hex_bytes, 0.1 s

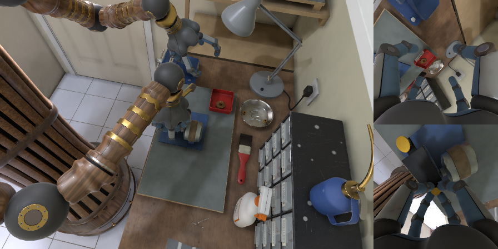R -30 742 400, 0 100 0, 6 0 -100, 19, tips 0 -19 178, 19 1 178, 0 20 178, -19 0 179. L 74 636 663, 53 84 14, 9 -22 97, 119, tips 0 69 179, 69 0 179, 0 -69 179, -70 0 179. Camera 876, 3 87 49, 100 -4 0

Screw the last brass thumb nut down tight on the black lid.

8008008008037FC76DE5480080080080080080080080080080080080080080080080080080063B800800800800800800800800800800800800
